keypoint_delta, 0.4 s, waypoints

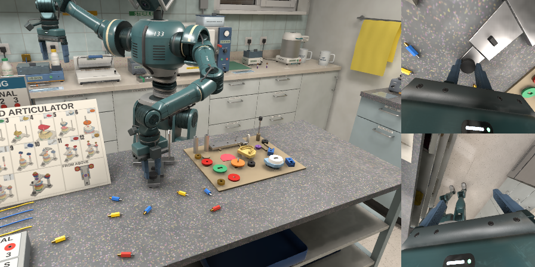R -612 259 1262, 0 100 0, -92 0 40, 110. L -148 551 840, 3 100 0, 79 -2 61, 32. Base. Camera 600, 1 43 90, 100 -3 0

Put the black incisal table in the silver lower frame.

L502503501474501481525500520 B500500500
